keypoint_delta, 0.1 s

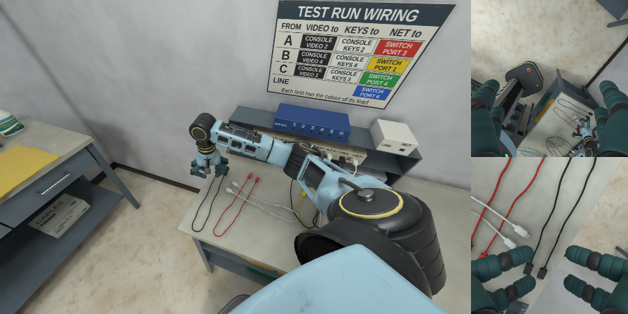R -93 521 421, 1 100 -1, -99 1 -11, 30, tips 19 -23 109, 19 23 109, -19 23 109, -19 -23 109. L -494 72 99, 0 100 0, -22 0 97, 112, tips 19 66 131, 19 -66 131, -19 -66 131, -19 66 131. Base. Head -38 45. Camera 646, 0 71 71, 100 0 0

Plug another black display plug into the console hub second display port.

R517541541495499487504499508t500500500i500500500m500500500r500500500 L500500500
